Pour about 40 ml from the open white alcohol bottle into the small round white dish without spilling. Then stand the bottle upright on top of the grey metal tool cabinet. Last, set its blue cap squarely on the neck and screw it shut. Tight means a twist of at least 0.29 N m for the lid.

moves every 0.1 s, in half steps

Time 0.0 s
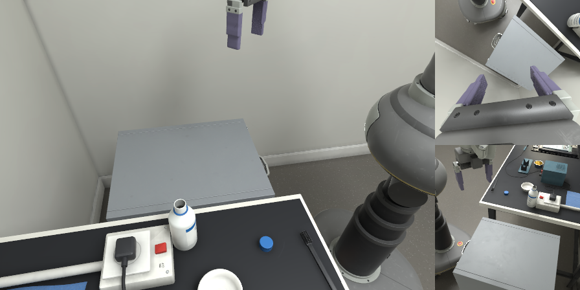C542 R516559406500600500443500418094e587457392

hold
R497504492501498502500
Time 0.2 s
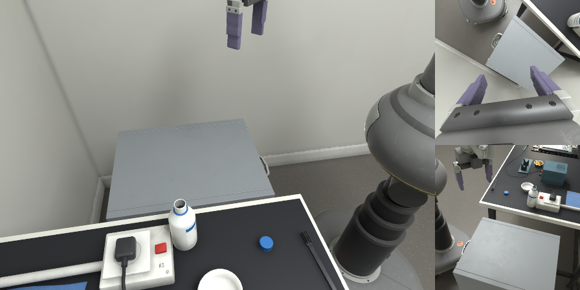C542 R516559406500600500443500418094e587457392

R496512482500494506500
R489528461503488514500
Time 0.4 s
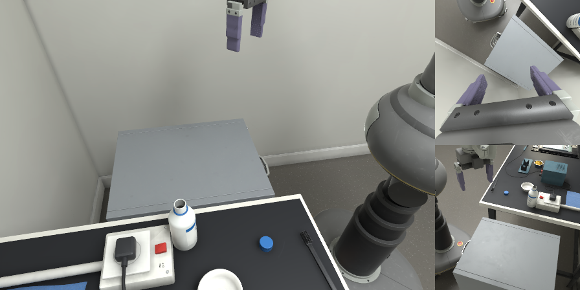C542 R515561405498600500444499417094e587457391

R484544440503482522500
R477556421506478530500
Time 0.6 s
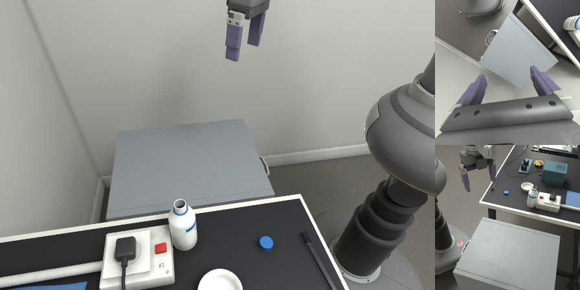C542 R513565399491600501449496414094e587457390

R476562411505474532500
R475562409505474534500
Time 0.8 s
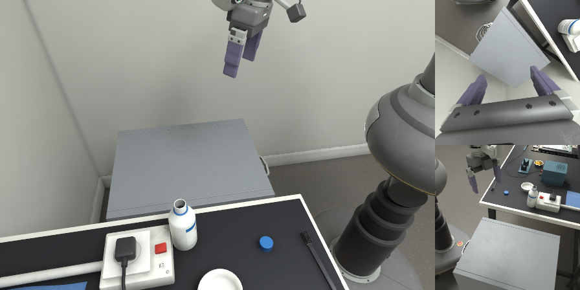C542 R511570391481598502457494410094e586457387

R475562409505472534500
R475562407505474534500
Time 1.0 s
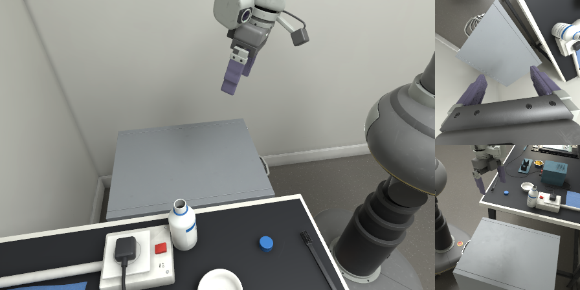C542 R509576384471596502465491407094e585458384

R475562407505472534500
R474562405505472534500
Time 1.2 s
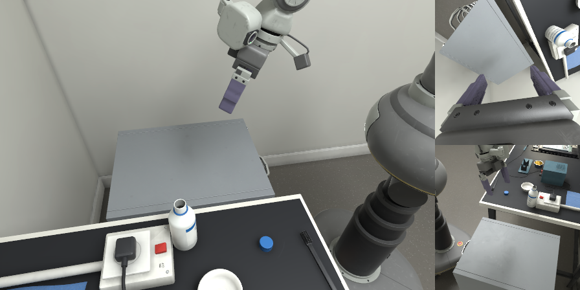C542 R506581376462592501473490404094e582460379

R475562407505472534500
R474562405505474534500
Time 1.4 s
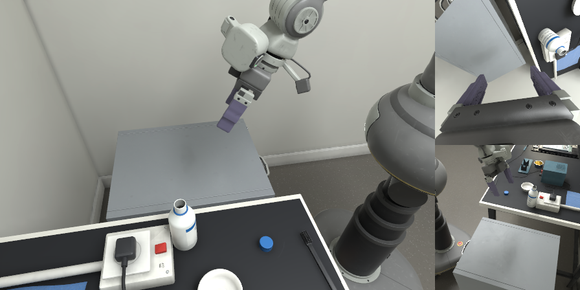C542 R504587367453588499483489402094e579463372

R474562405505474534500
R477560407506474536500
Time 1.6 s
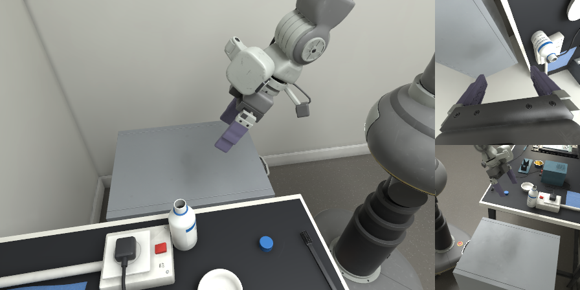C542 R502592359445583496491490401094e575468363

R477560407506472536500
R477560407506472536500
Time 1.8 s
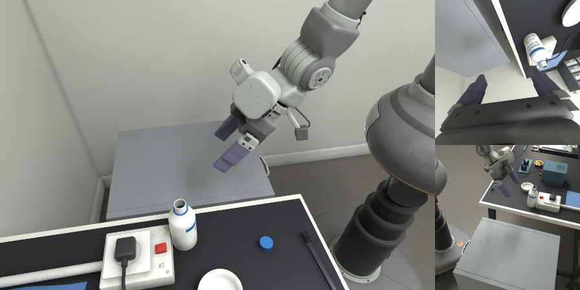C542 R500598351437577493501491400094e573474354

R476560405507472533500
R477560407507474533500
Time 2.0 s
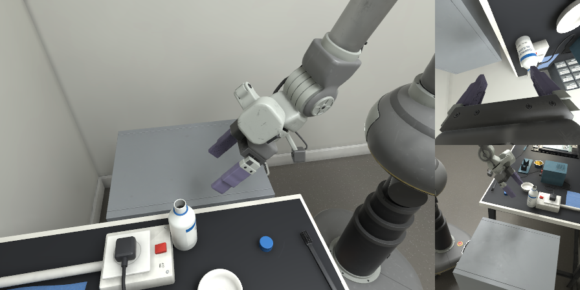C542 R497603343430571489510494401094e571482345

R477558408505474534500
R481550420504478530500
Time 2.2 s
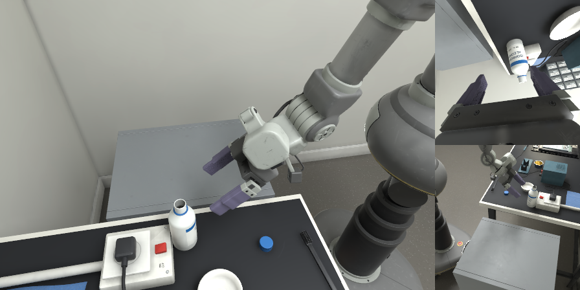C542 R495608335425564484518497402094e570490337

R486538439504482524500
R492522463
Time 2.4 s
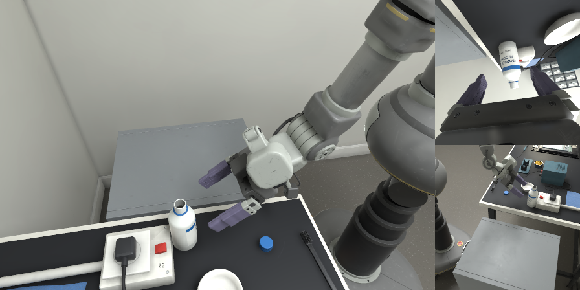C542 R494611330421559481523499403094e569497332

R496510482
R498502494499498503500
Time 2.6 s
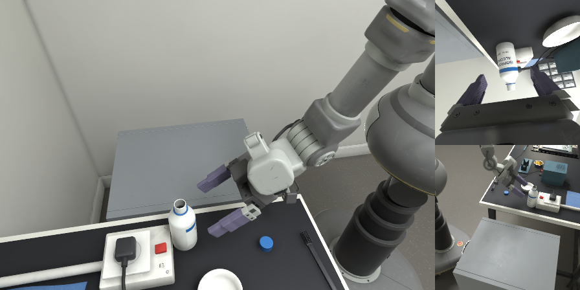C542 R494612328421558481524500403094e569499330

hold
hold
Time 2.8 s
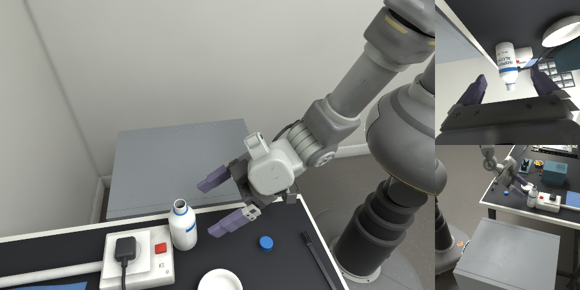C542 R494612328421557480524500403094e569499331

R500502500
R493506498
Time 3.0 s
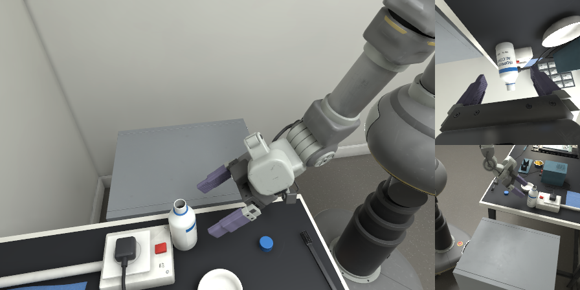C542 R494612328421557480524500403094e569499331

R482512496
R468524492
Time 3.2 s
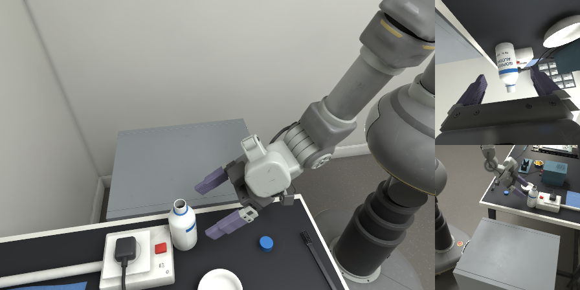C542 R492613328421557480524500403094e568500331

R454532488500500500478
R447540486e481552494
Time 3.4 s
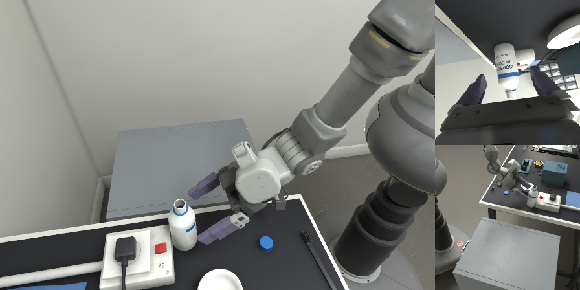C542 R488617327421557480524500403094e566504331

R444540485e480554496
R451536485
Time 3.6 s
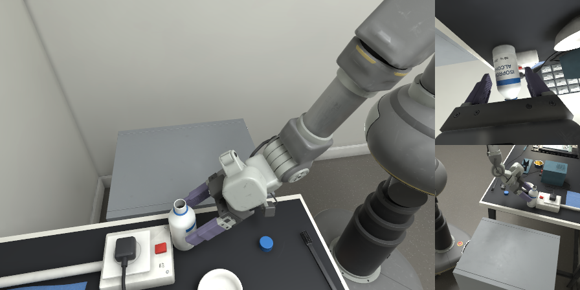C542 R483620325421557480524500403072e565509330

R456530488
R468522492
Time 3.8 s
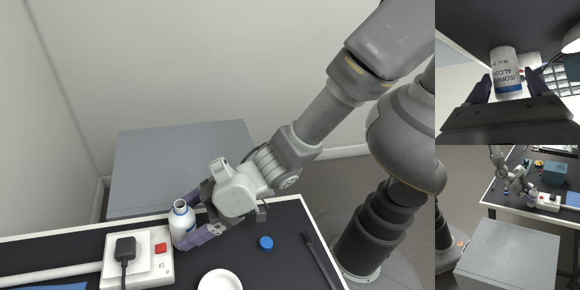C542 R479623324421557480524500403072e563513330

R479516494
hold
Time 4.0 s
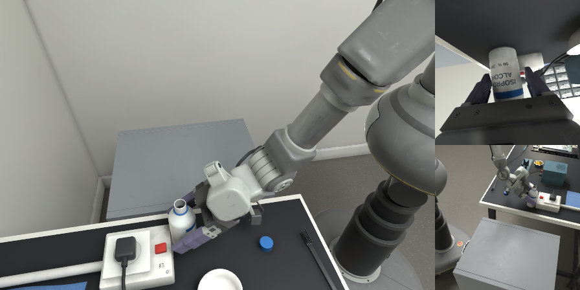C542 R477624324421557480524500403072e562515331

hold
R500500500
R500500500500500500460
R500500500500500500460
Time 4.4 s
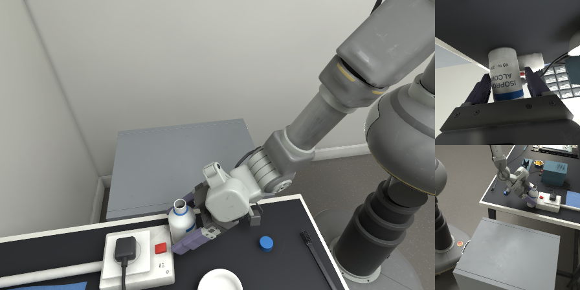C542 R477625324421557480524500403072e562516331

R500500500500500500460
hold
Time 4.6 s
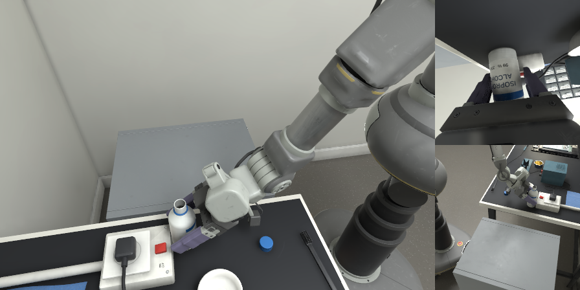C542 R477625324421557480524500403056e562516331

R500498500500500500460
R500498500500500500490
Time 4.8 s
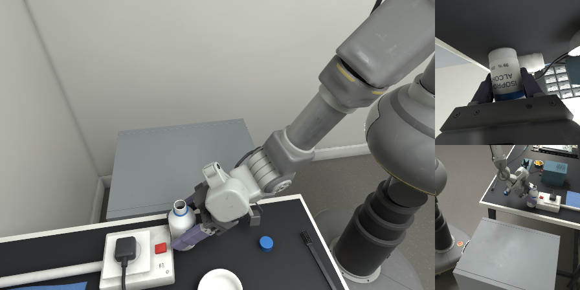C542 R477625324421557480524500403055e562516331

R500498500500500500490
R500498500500500500490
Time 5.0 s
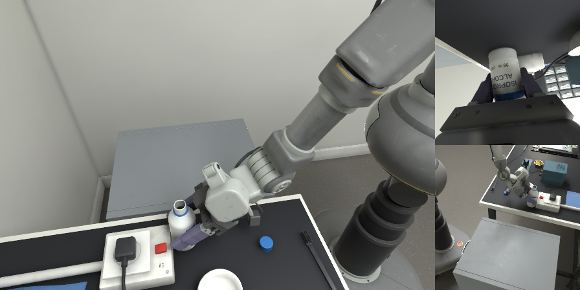C542 R477625324421558480524500403055e562516331

hold
hold
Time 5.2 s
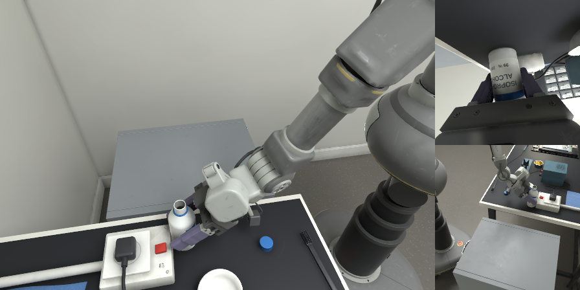C542 R477625324421558480524500403055e562515331

hold
hold
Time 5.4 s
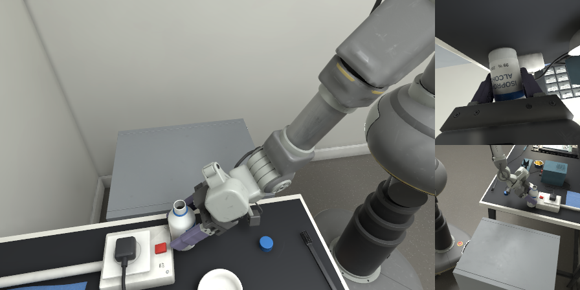C542 R477625324421558480524500403055e562515331

hold
R507480502
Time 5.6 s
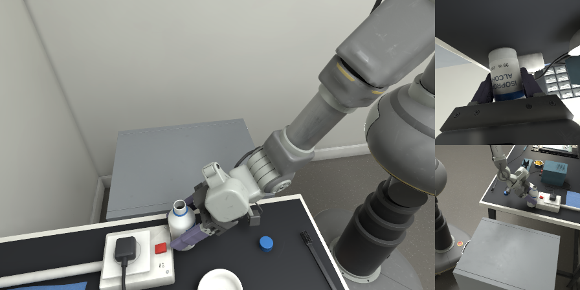C542 R477625324421558480524500403055e562515331

R511458502
R513436502
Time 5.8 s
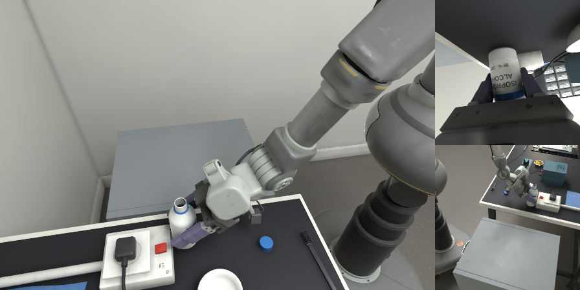C542 R477622324421558480524500403055e562513331

R513430502
R509448501
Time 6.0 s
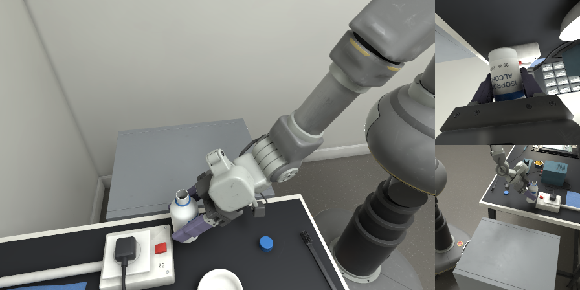C542 R479616324421557480524500403055e564507332

hold
hold
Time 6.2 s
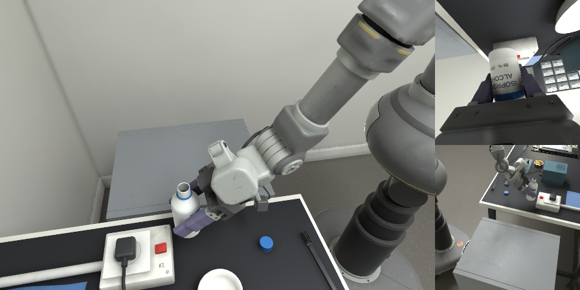C542 R479613324421558480524500403055e565504332

hold
hold
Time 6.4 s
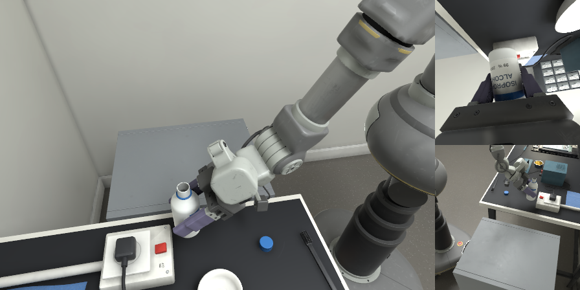C542 R479613324421558480524500403055e565504332

R504500499504496501500
R507502496510490499500
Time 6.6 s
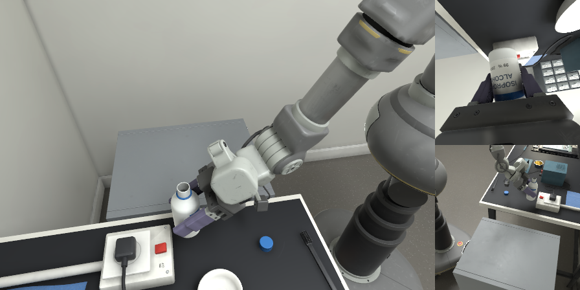C542 R479613324421558480524500403055e565504332

R512504492520482495500
R518506490527476493500
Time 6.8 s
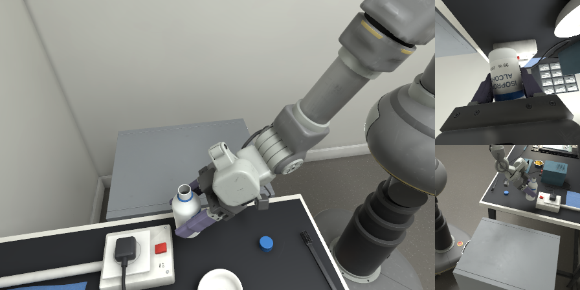C542 R480613324422559479529505404055e566504332

R521506487533472491500
R521508487533470491500
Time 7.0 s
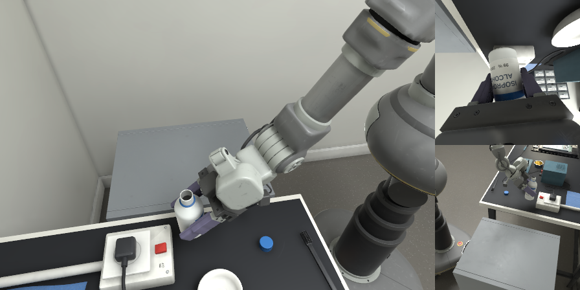C542 R482614323426563479537513408055e567503331

R521508487533470491500
R521508487533470491500
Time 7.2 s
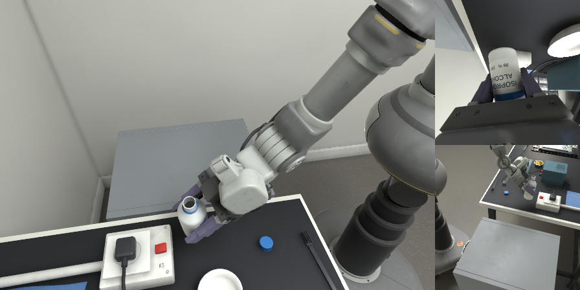C542 R484615321429567479546521413055e567502330

R521508487535470490500
R521508488535470490500
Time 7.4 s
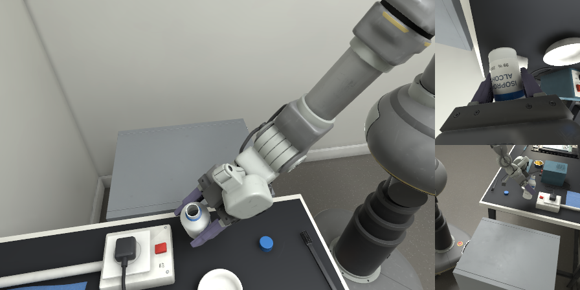C542 R485616320433572480554528420055e569501330

R522508490535470490500
R522506490535470490500
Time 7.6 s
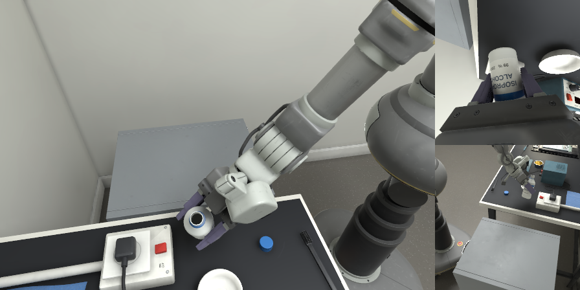C542 R487616319437576482562534429055e569501329

R521506488535470490500
R521506488533470491500
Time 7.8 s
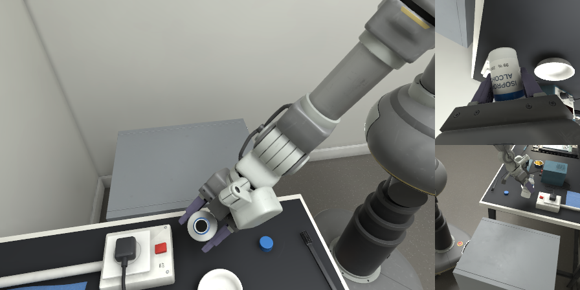C542 R489617318441579484569539439055e570500329

R521508488533470491500
R520506489535470490500
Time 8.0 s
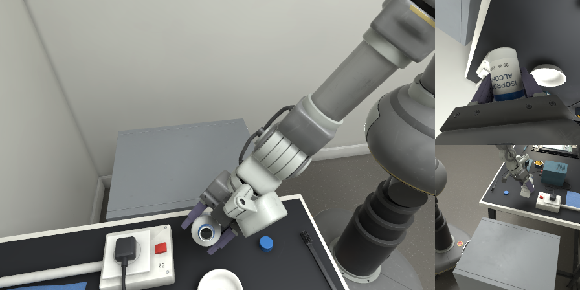C542 R491618317444582487575543450055e571499328

R518506492537472492500
R515506499538478493500
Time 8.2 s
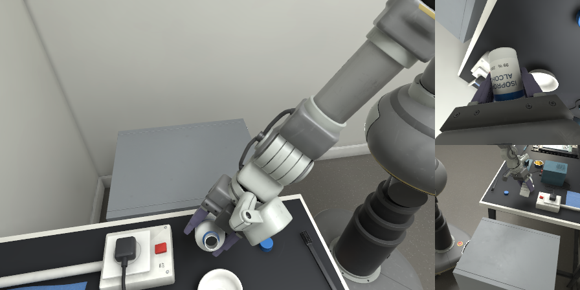C542 R492619316448585492580546462055e571499328

R510506505539484497500
R506504511540490501500
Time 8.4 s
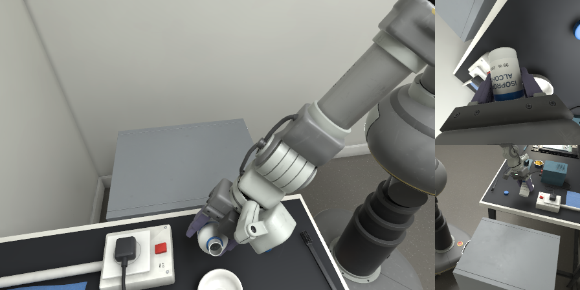C542 R493619317449586499583548472055e572500326

R502502512539494504500
R500502513538498506500
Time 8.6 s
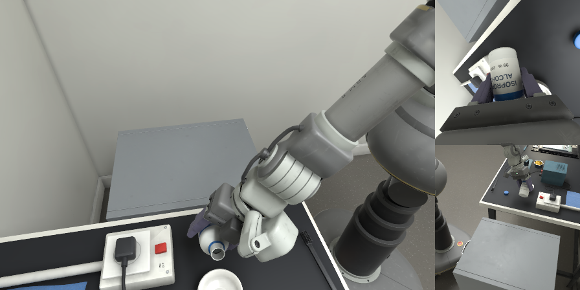C542 R494620318449586508583552480055e575503322

R499500511529500505500
R501500508520500504500
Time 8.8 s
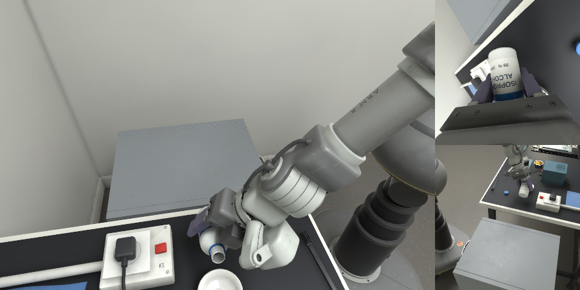C542 R494620319448584516582555486055e578506318

R499498504511500502500
hold
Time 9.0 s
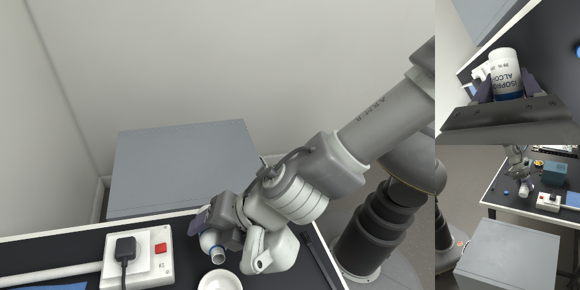C542 R494620319447582520582556488055e579507317

hold
hold
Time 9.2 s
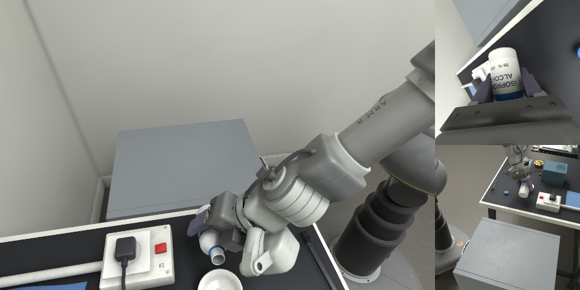C542 R493620319447582521582556488055e579507316

R501508502503500501500
R501518504507500502500
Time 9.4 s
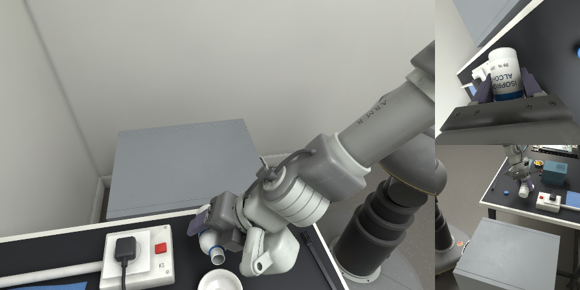C542 R493620319447582521582556489055e579508316

R501530504511500502500
R499536504516500503500
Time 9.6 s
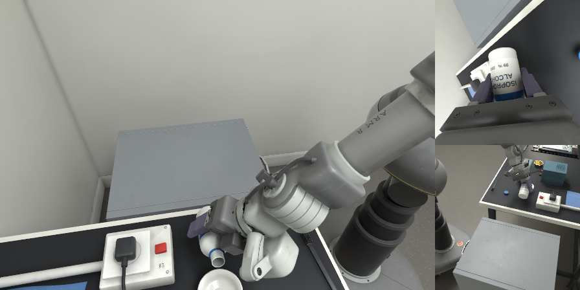C542 R493623320446581523582557490055e580511315

R499534504516500505500
R499526504518500504500
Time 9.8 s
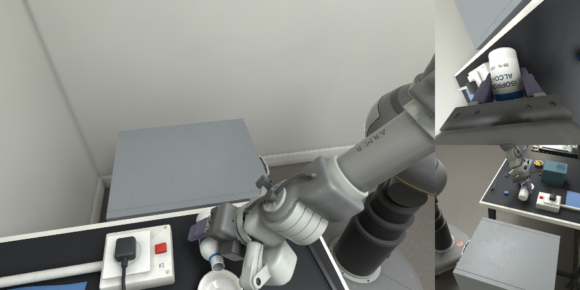C542 R493626320445579528581558493055e580516313

R501514504516500503500
R501504504518500502500
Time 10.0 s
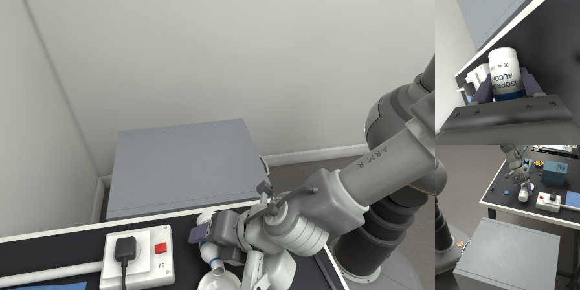C542 R493628320445577532580559496055e581519311

R499498504516500503500
R501496504518500502500
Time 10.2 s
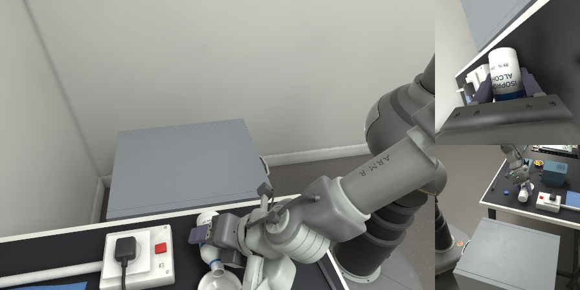C542 R493628321444575536580560499055e582521310

R499496503516500503500
R501498502513500502500
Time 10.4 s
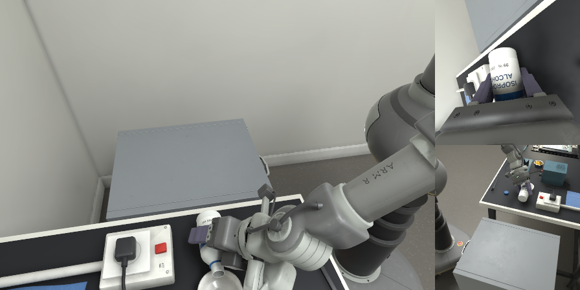C542 R493627321444573539580560502055e583523309

hold
hold
